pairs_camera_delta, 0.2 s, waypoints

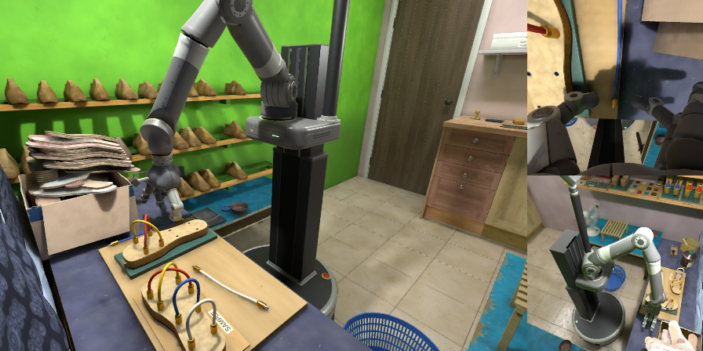R -312 125 890, -3 94 35, -68 -28 68, 50, tips 0 -37 160, 30 125 157, 0 36 161, -30 122 160. Base. Camera 498, 3 -93 -36

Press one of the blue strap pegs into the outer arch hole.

position x=+1 y=+5 z=+5 rotation rx=-0.5 ry=+0.9 rz=-0.3 grip=-8 thumb thumb_x=+0 thumb_y=+5 thumb_z=-2 index index_x=+0 index_y=+0 index_z=+0 middle middle_x=+0 middle_y=-5 middle_z=-1 ring ring_x=+0 ring_y=+4 ring_z=-4 | base forward=+0 left=+0 turn_left=+0.0
